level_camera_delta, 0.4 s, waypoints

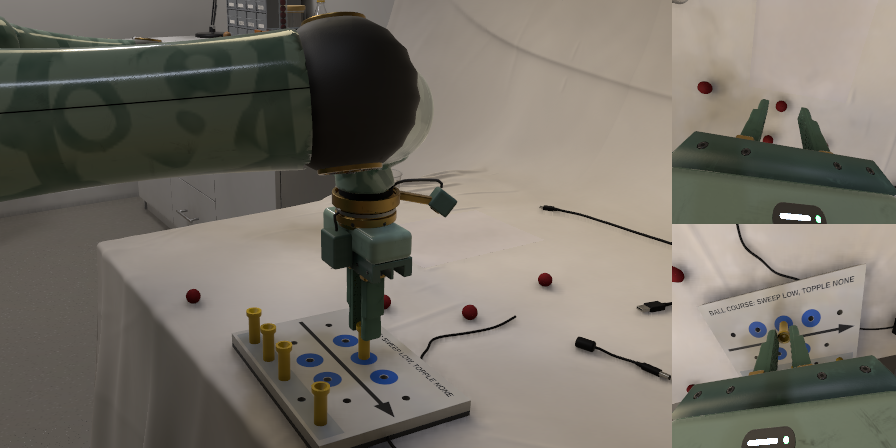R 32 365 702, 1 100 0, 45 0 -89, 17. L 57 366 1090, 23 96 12, 45 0 -89, 42. Base. Camera 1168, 0 34 94, 100 0 0

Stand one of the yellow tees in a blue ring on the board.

R499501499500500500515 L500500500 B500500500
